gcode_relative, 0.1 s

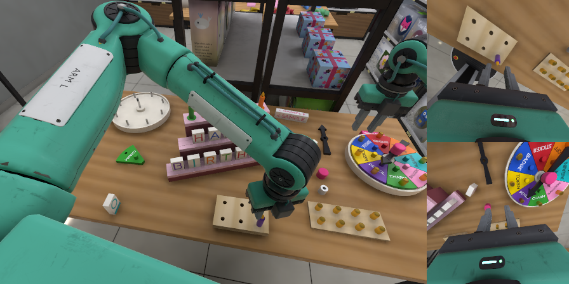R 670 -251 980, 0 -1 -100, 10 -100 0, 30. L 369 -32 907, 2 2 -100, 50 -87 -1, 30. Base. Camera 131 23 1389, 64 21 -74, 31 -95 0

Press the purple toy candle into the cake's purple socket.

G4 P0
